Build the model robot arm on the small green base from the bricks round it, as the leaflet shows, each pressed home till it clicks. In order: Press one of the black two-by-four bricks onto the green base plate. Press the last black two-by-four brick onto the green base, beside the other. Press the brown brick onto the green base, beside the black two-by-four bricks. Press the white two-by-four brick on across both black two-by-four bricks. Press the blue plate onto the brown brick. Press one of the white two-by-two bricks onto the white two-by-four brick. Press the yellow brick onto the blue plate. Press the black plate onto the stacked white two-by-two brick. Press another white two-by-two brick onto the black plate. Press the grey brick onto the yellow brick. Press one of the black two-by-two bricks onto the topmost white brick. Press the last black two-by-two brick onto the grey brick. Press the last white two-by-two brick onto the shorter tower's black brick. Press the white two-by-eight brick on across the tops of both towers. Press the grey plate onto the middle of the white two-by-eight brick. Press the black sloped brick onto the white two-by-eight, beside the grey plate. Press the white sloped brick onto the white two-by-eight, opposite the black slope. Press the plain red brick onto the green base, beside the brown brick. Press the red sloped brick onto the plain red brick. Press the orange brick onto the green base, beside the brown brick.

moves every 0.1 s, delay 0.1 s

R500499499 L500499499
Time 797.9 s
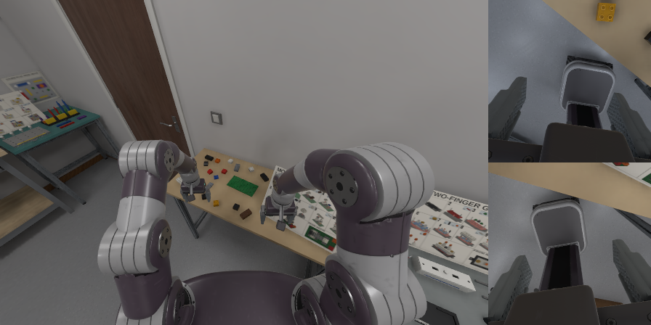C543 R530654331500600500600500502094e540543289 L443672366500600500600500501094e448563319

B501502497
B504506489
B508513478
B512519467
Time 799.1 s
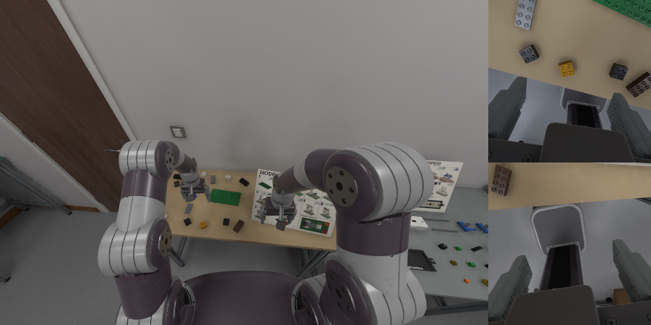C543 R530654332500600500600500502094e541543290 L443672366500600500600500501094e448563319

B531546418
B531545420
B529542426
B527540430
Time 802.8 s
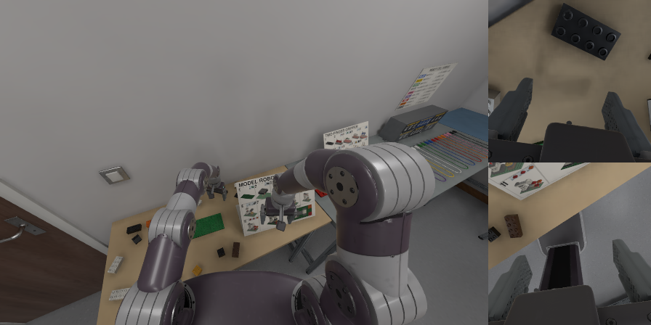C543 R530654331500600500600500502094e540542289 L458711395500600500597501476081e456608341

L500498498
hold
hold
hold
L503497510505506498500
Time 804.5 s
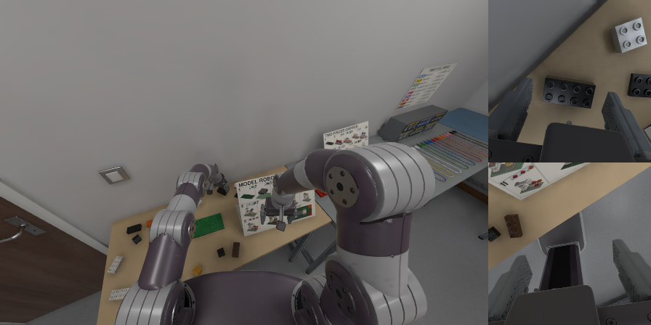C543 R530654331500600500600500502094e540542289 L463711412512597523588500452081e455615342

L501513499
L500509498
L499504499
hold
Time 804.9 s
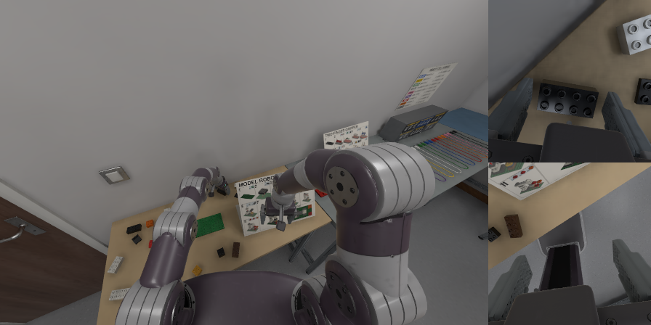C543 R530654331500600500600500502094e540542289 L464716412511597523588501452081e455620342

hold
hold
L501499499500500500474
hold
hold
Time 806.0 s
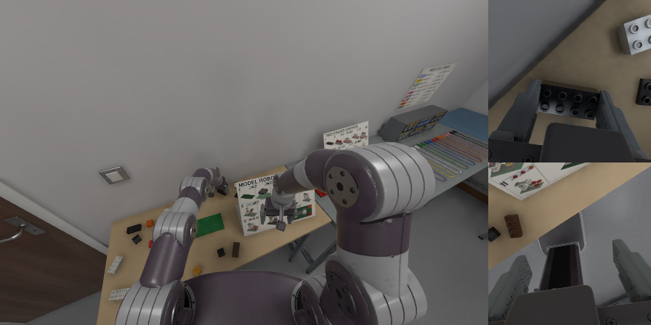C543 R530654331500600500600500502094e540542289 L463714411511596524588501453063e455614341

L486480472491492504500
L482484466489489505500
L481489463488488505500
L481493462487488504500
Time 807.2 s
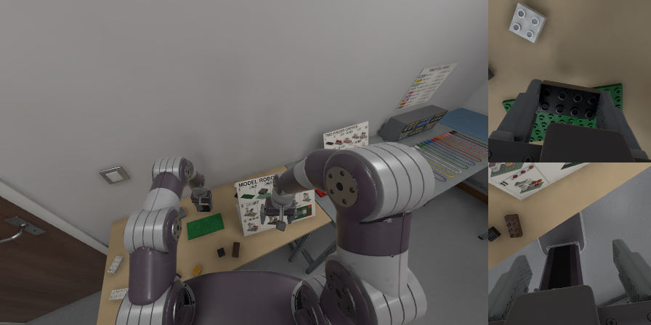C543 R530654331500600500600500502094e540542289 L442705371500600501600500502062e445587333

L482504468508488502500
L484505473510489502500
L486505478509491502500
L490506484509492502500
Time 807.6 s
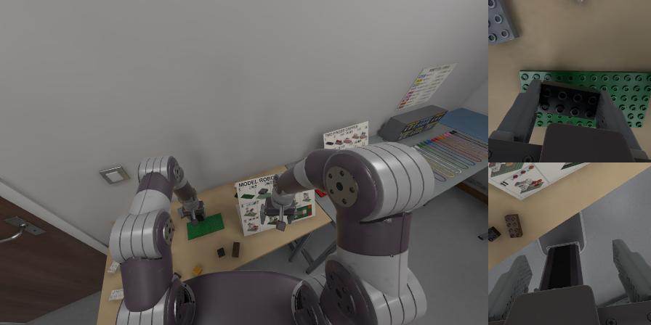C543 R530654331500600500600500502094e540543289 L435707359497599513598500519062e441584327

Re500499500 L494508491509492502500e504518459
L498508496508491503500
L500507496506493502500
L500505496
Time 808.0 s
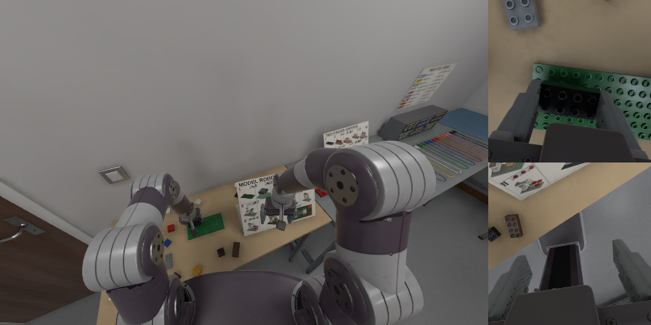C543 R530654331500600500600500502094e540542289 L433709357492597524595500531062e444591312

L500504497
L500502499
hold
hold
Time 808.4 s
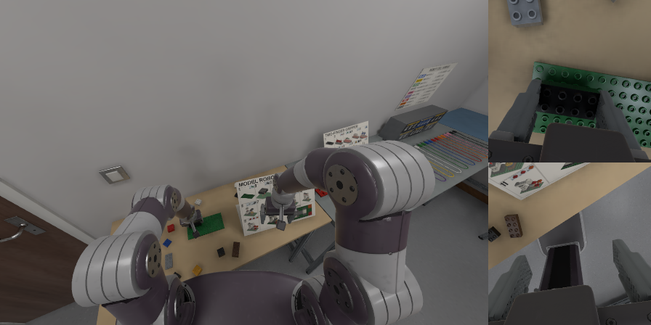C543 R530654332500600500600500502094e540542289 L433711356491596525595500532062e444593311

hold
hold
L500503499
L500506500
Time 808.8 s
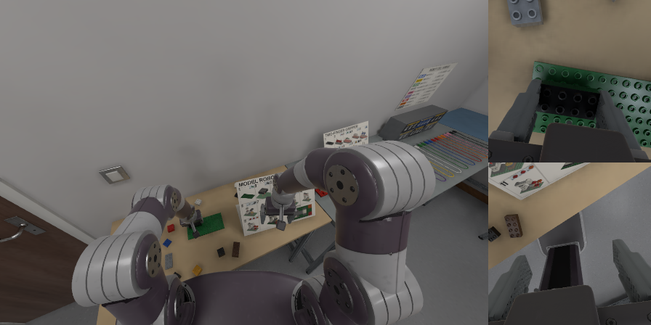C543 R530654332500600500600500502094e540542290 L433711356491596525595500532062e444593311

L501506500
L501504500
L500502499
L499501499
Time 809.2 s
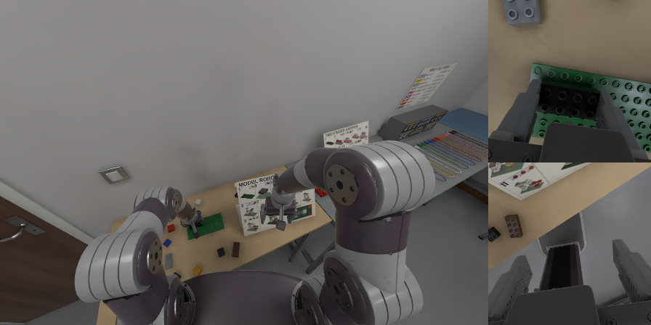C543 R530654332500600500600500502094e540542290 L433713356491596525595501532062e444595311

L499501498
L499500498
L501499498
L502500500
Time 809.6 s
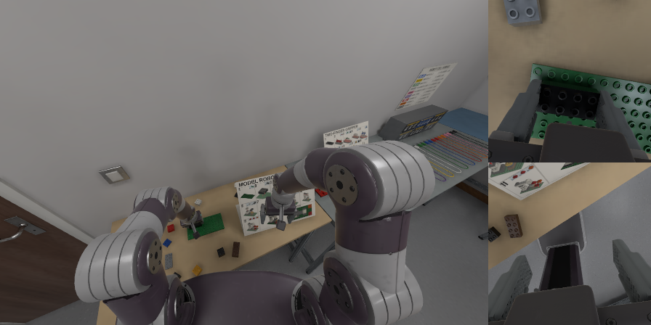C543 R530654332500600500600500502094e540542289 L432713356491596525595500532062e443595311

L501506500
L500513499
L499513499
hold
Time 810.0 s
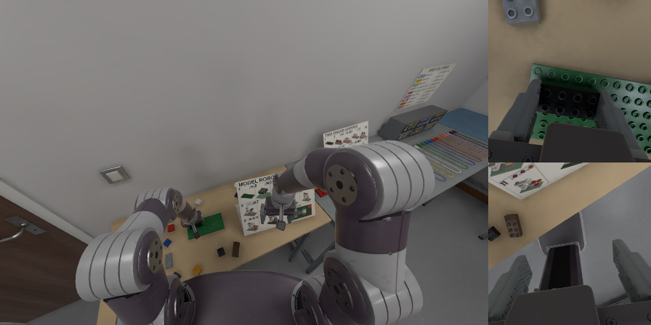C543 R530654332500600501600500502094e540542291 L432715357491596526595500532063e443597312

L499505498
L500500498
L500499498
hold
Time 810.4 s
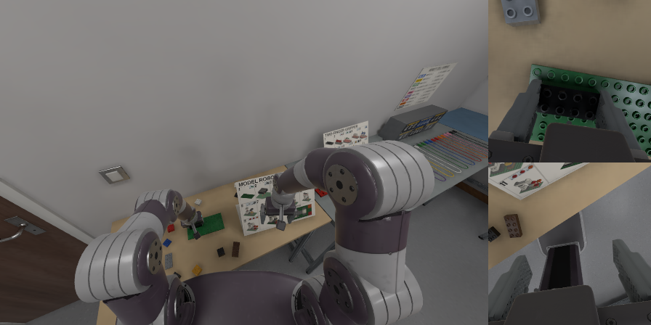C543 R530654332500600500600500502094e540542289 L433714356491596525595500532062e444596311

hold
L500499499500500500519
hold
hold
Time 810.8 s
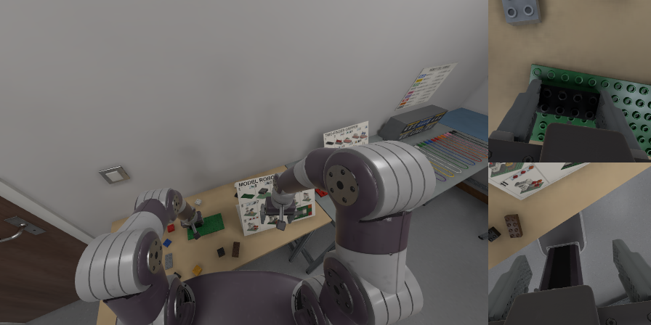C543 R530654332500600500600500502094e540542290 L433714356491596525595500532079e444596311

hold
hold
hold
Re500500501 Le501503496
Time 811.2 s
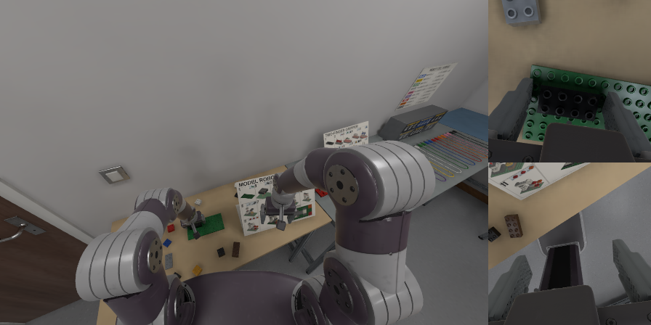C543 R530654332500600500600500502094e540542289 L433714356491596525595500532081e444596311

L500500499
L500495499e501499494
L500486499e501489495
Re500500501 L497478499e498479500
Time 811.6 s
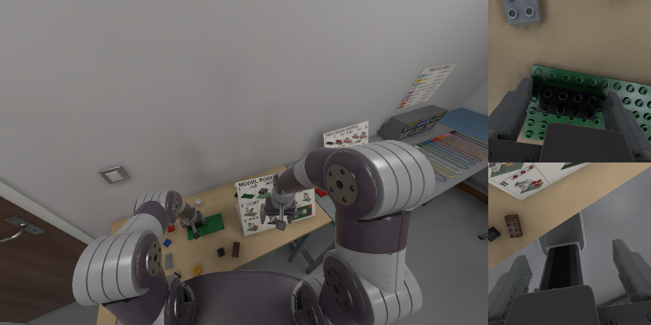C543 R530654332500600500600500502094e540542290 L433712356491596525595500532081e444595309

Re500501498 L489476499499500500500e492475505
Re501503496 L478480497497500499500e484477511
Re500501497 L464484497497499499500e473480514
L453490496496499499500
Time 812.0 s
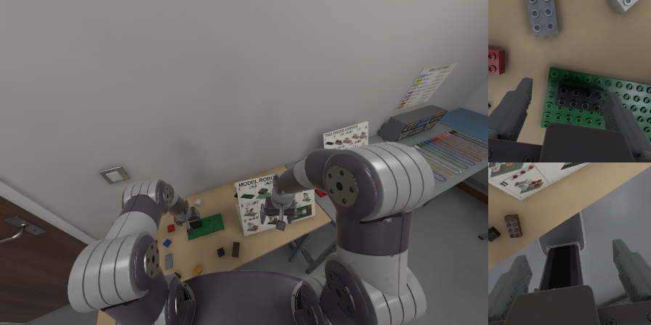C543 R530654332500600500600500502094e540543289 L424704356492597523595500532081e437585313

L448494496495500499500
L447497496495500499500
L447499495496499499500
L447500495496499499500
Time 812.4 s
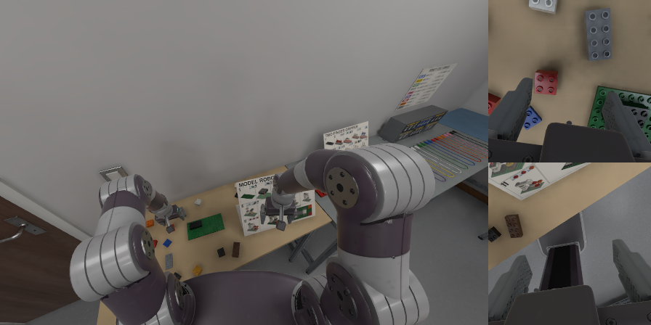C543 R530654332500600500600500502094e541543289 L402703354495599516595499533081e424587312

L448502496496499499500
L447503496495499499500
L447504496495499500500
L447505496496499500500
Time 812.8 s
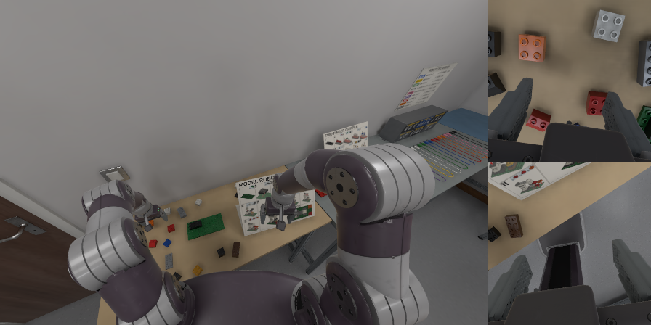C543 R530654332500600500600500502094e541543289 L380704352497599510594499534081e411593312

L448506496496500500500
L450507495496500500500
L455509496496499500500
L463509497496499500500
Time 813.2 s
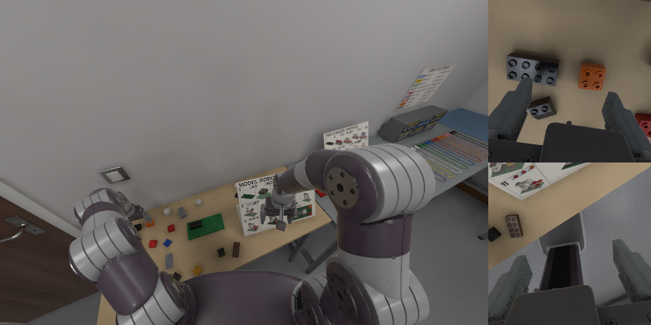C543 R530654332500600500600500502094e541543289 L360707351499600504594499534081e400605312

L475509497497499500500
L486507497498500500500
hold
hold
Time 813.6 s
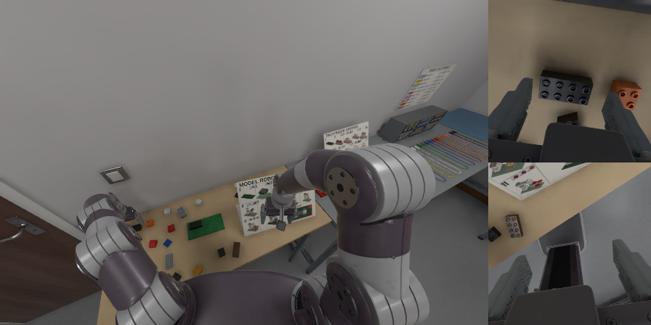C543 R530654331500600500600500502094e541543289 L353711350501600500594499534081e396614312

hold
L500499499
hold
hold
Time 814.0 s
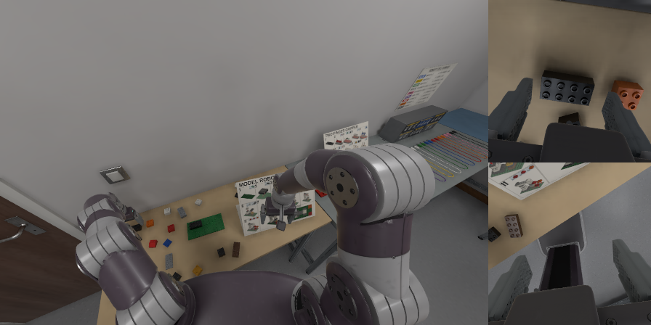C543 R530654332500600500600500502094e541543289 L352711350500600501594500534081e396614312

L500504497
L500509494
L500512494
L501512497
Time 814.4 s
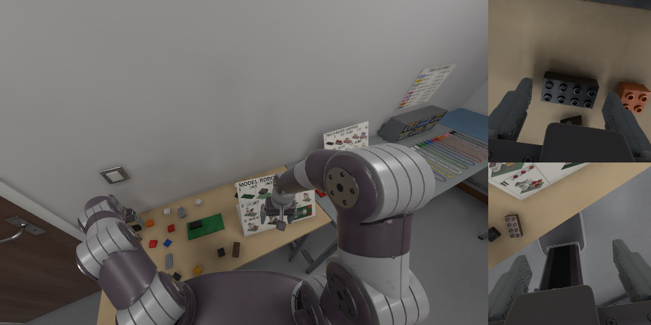C543 R530654332500600500600500502094e541543289 L352714348500600501594500534081e396616312

L501508499
L501503500
L501500499
hold
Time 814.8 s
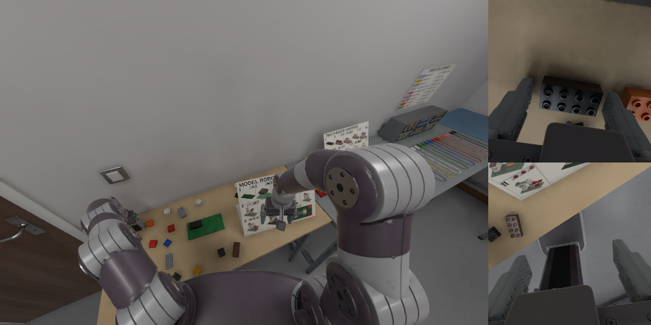C543 R530654331500600500600500502094e541543289 L352717348500600501594500534081e396618312

hold
L500498499500499500473
hold
hold
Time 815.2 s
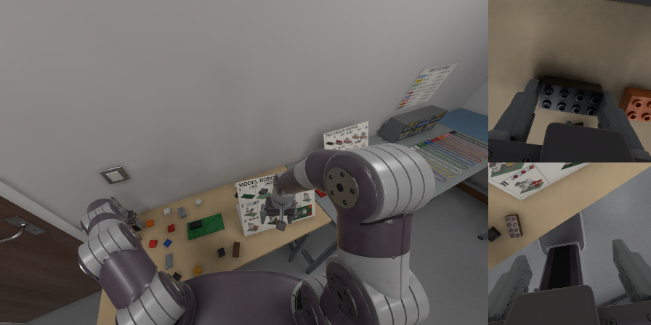C543 R530654332500600500600500502094e541543289 L352717348500600500594500535063e396618312

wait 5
L502499500
hold
hold
hold
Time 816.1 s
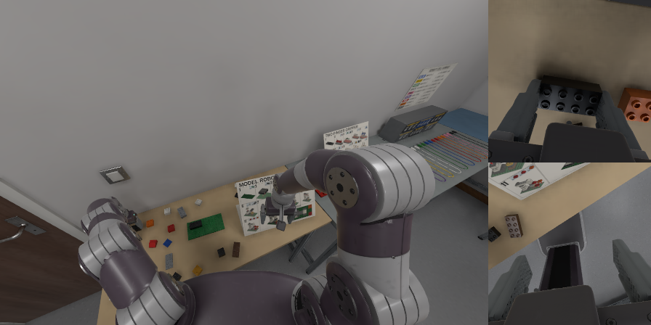C543 R530654332500600500600500502094e541543289 L352717349500600500594500535063e396618312

L503489499
L507479498
L520473498
L535474497500501500500
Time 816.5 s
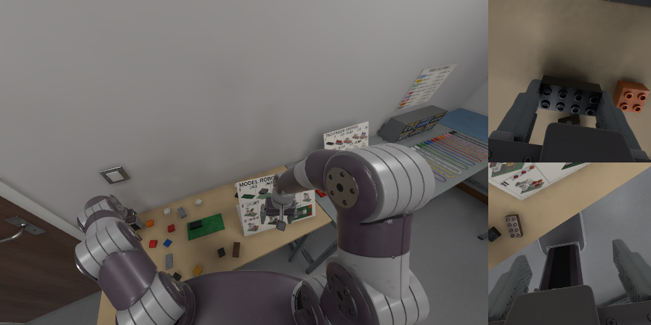C543 R530654331500600500600500502094e541543289 L356711348500600501594500535063e398610312

L546477497
L552481496
L554485496499501499500
L555487496
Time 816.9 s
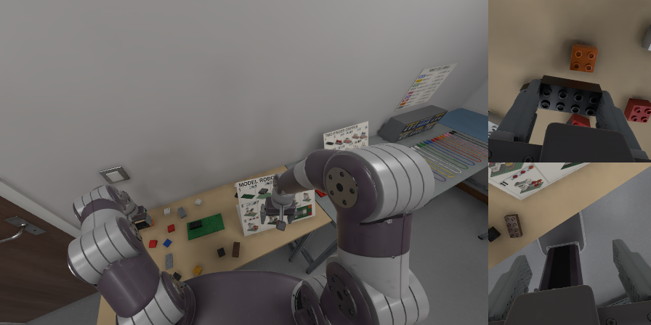C543 R530654332500600500600500502094e541543289 L375703348498600501594501534063e408594312

L556490496
L556492496
L556494496
L556496496500501499500
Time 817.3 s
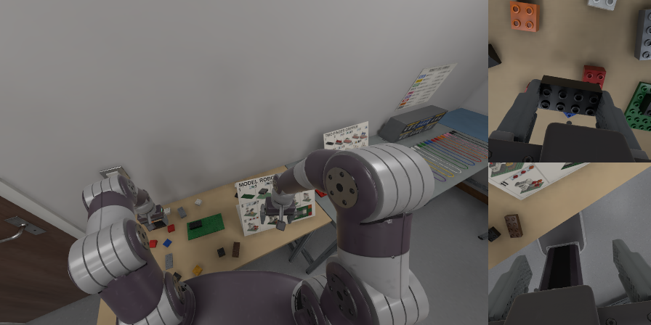C543 R530654332500600500600500502094e541543289 L398700347499600501594501534063e421585312

L556499496
L556501497500501499500
L555505497
L553509496499501499500
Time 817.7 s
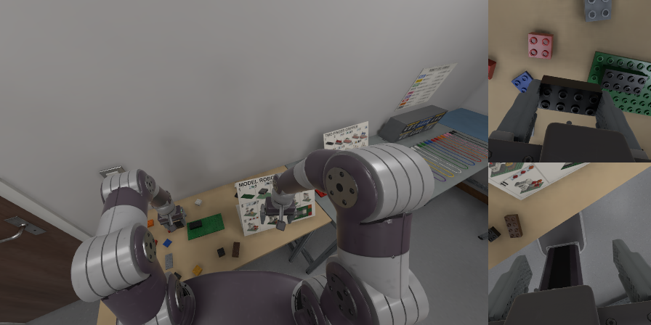C543 R530654332500600500600500502094e541543289 L421700347499600501595501532063e434582314

L546516497
L537522498500501499500
L522522498
L509518499
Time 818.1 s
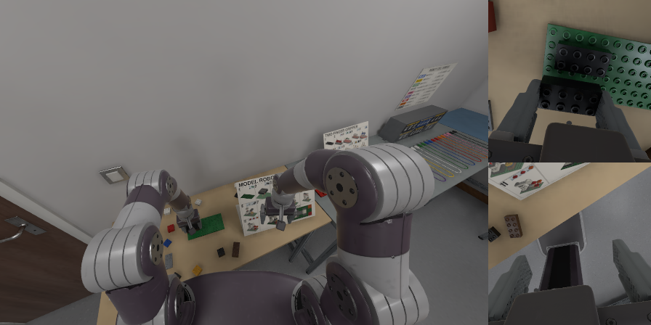C543 R530654332500600500600500502094e540543289 L435708346499600500595501531063e442587318

L503511499
L501506499
hold
hold
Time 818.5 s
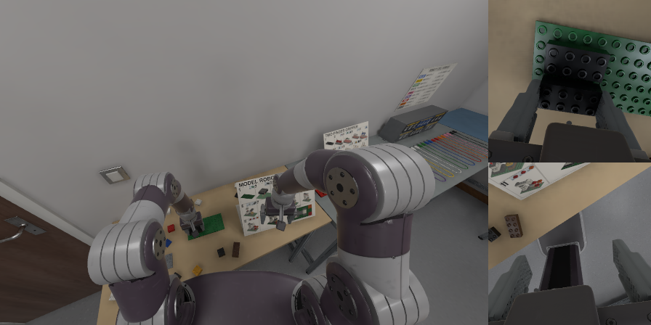C543 R530654331500600500600500502094e541543289 L436712346500600500595500531063e442590319

hold
L500501500501500500500
L500503501
L500504501
L500504501
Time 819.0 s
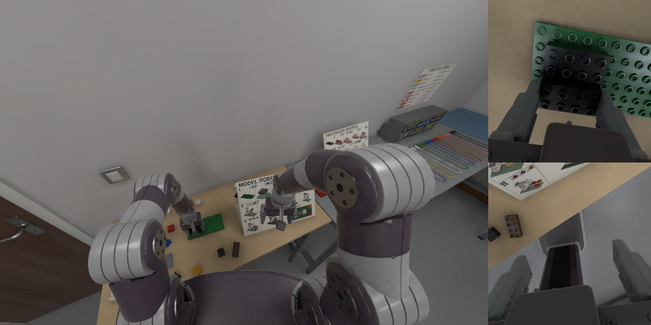C543 R530654332500600500600500502094e541543289 L436713346500600501595500531063e442591320

L500502501
L500501501
L499500500
L499500499
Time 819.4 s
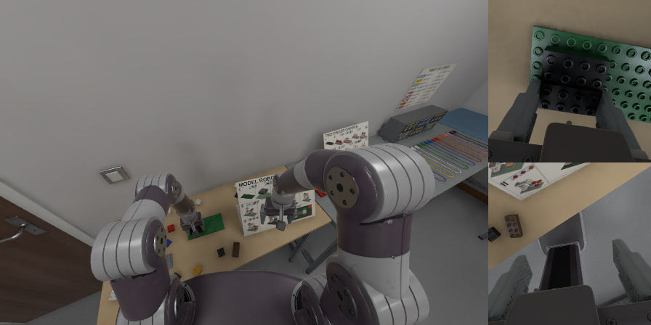C543 R530654332500600500600500502094e541543289 L436714347500600501595500531063e442592320

L501500499
L503500500
L501500499
L499501498
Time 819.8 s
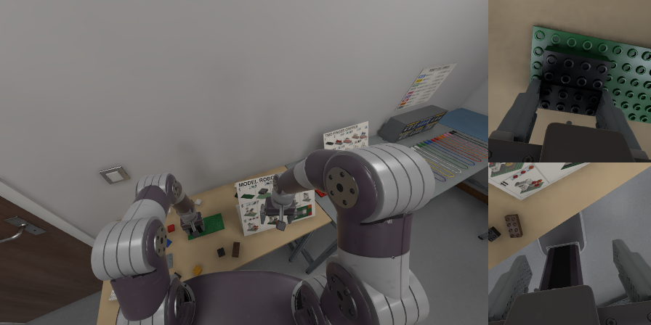C543 R530654332500600500600500502094e541543289 L436715347500600501595500531063e442592321

L499507498
L500513498
L500513498
hold
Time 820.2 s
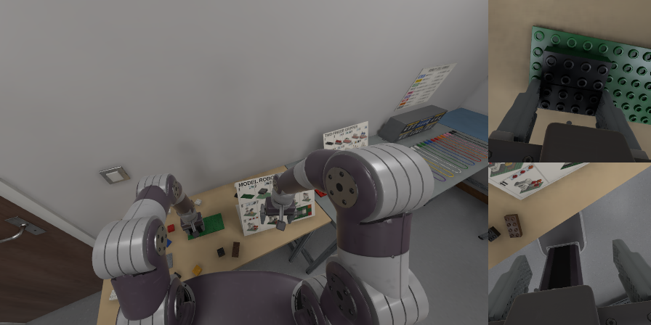C543 R530654332500600500600500502094e540543290 L436716348499600502595500531063e441594322

L501505498
L501500498
hold
L500499498
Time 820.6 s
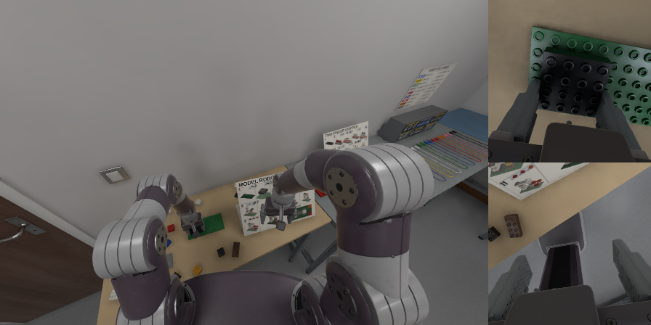C543 R530654332500600500600500502094e541543289 L436716347499600502595500531063e442593320

L500499498
hold
hold
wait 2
L500500499
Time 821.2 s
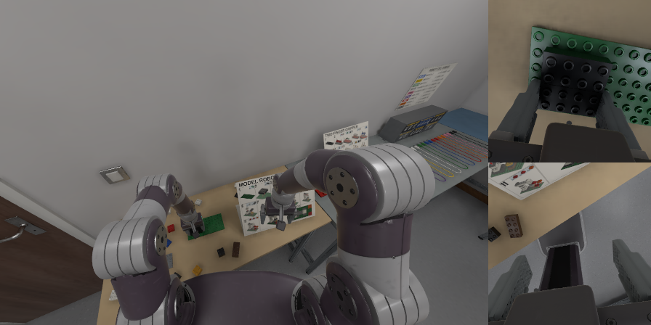C543 R530654332500600500600500502094e540543289 L436716347499600502595500531063e441593321

hold
hold
L500500499500500499519
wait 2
L500499500
